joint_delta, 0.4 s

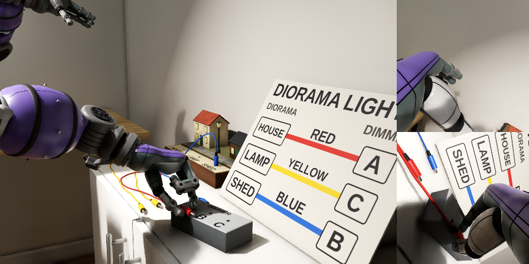R joints 28 85 -15 110 18 -49 39, 511 -517 853, 19 -59 -79, 98 10 16, 6, tips 15 32 125, 15 62 125, 7 44 71, -10 40 66. L joints 121 50 -45 130 54 -101 119, 517 139 1211, 59 -54 -60, -74 -66 -13, 96, tips 15 12 123, 21 -106 124, 4 -106 125, -13 -107 122. Torso joints 355. Base. Camera 163 -1159 1159, 49 84 -22, 86 -51 0

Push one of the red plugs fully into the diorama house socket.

R537456496499497444455499t500500500i499500500m500500503r500500500 B500500500
